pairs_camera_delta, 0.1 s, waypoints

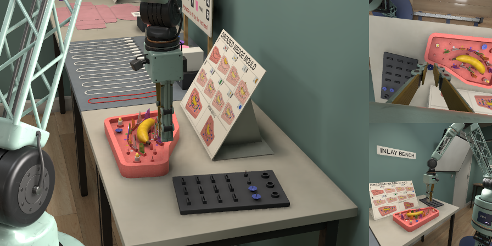R -52 21 1682, 2 91 42, -24 -40 89, 22. Base. Camera 1653, 0 -91 -42

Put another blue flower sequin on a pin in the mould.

position x=-90 y=-17 z=+36 rotation rx=+0.7 ry=+0.3 rz=+1.2 grip=-4 | base forward=+0 left=+0 turn_left=+0.0
